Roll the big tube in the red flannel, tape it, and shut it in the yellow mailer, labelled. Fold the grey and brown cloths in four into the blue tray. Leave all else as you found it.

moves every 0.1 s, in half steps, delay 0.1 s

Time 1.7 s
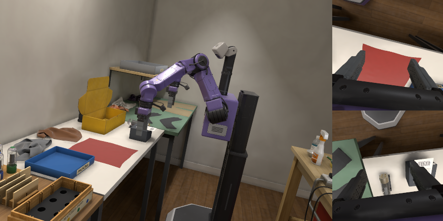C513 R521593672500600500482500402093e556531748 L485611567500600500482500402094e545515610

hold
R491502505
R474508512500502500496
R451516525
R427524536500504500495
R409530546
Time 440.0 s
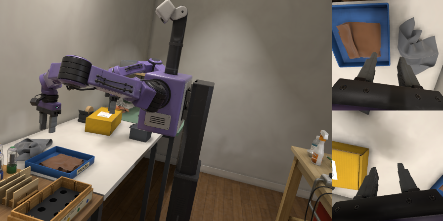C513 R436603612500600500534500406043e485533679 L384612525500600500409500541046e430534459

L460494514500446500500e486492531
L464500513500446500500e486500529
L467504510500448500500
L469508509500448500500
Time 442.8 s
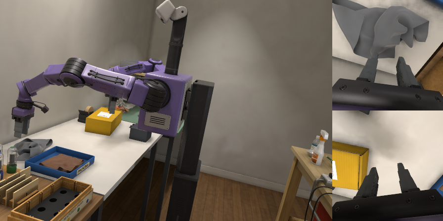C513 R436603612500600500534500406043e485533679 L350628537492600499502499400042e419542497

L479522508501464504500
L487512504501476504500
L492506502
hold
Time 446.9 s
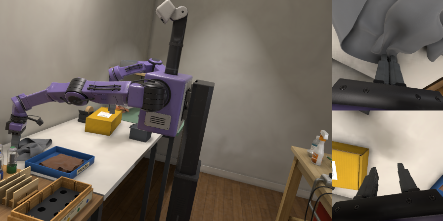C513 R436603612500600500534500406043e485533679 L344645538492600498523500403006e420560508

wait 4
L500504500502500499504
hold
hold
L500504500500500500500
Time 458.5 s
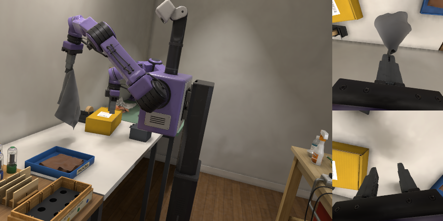C513 R436603612500600500534500406043e485533679 L382547583485598514462507408002e436504506

L498492480490550507500
L496490480489550505500
L496492480489552505500
L496490480489552505500
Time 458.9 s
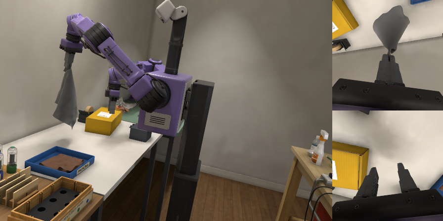C513 R436603612500600500534500406043e485533679 L381546580484598513438501421002e434505503

L496492480491552505500
L498492480491550505500
L498492480491550505500
L496492480491550505500e489514484
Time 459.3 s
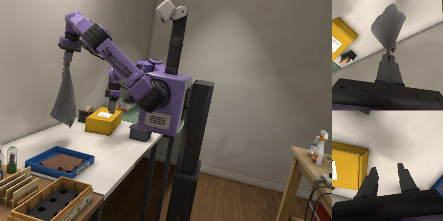C513 R436603612500600500534500406043e485533679 L381544577485598512419495441002e433506501

L496492480489550505500e490514486
L496492480489552505500e490516486
L496492478489552505500
L496490480491552505500
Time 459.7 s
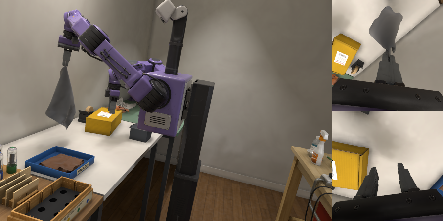C513 R436603612500600500534500406043e485533679 L380543574486598510406490469002e431509498

L496492480491550505500
L496492480491548505500
L497494482491542505500
L498494486493534504500
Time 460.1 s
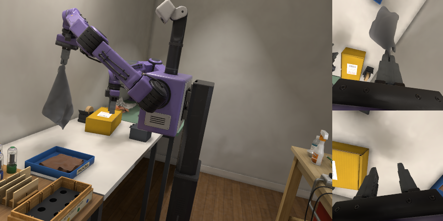C513 R436603612500600500534500406043e485533679 L380542571486599510401487492002e431510497

L500496492495522504500
hold
hold
L500500500500502500500
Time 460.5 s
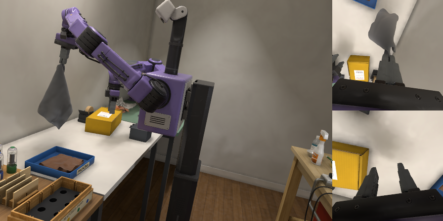C513 R436603612500600500534500406043e485533679 L379541569485599509401485507002e431510496

hold
hold
hold
hold
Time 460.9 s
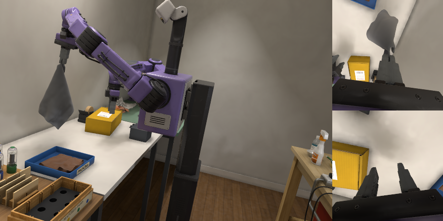C513 R436603612500600500534500406043e485533679 L379541569485599509402485508002e430510496

hold
hold
hold
hold
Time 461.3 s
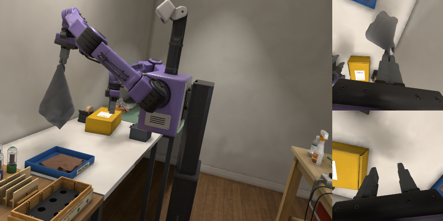C513 R436603612500600500534500406043e485533679 L379541569485599509402485508002e430510496

hold
hold
hold
hold
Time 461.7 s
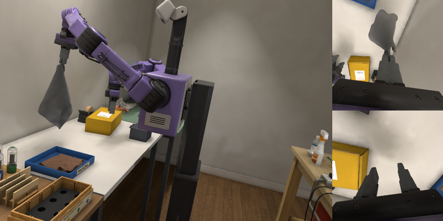C513 R436603612500600500534500406043e485533679 L379541569485599509402485508002e430510496

hold
hold
hold
hold
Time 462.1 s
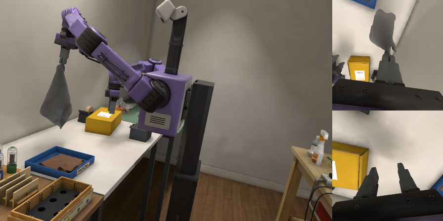C513 R436603612500600500534500406043e485533679 L379541569485599509402485508002e430510496

hold
hold
hold
hold
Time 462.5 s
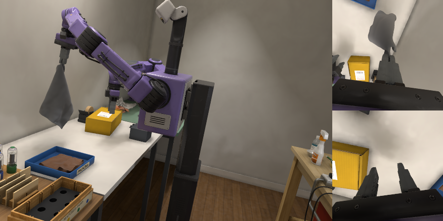C513 R436603612500600500534500406043e485533679 L379541569485599509402485508002e430510496

hold
hold
hold
hold
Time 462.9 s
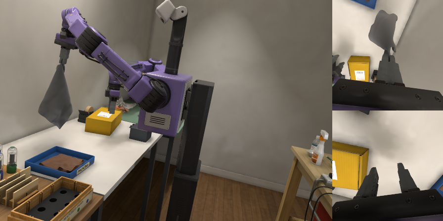C513 R436603612500600500534500406043e485533679 L379541569485599509402485508002e430510496

hold
hold
hold
hold
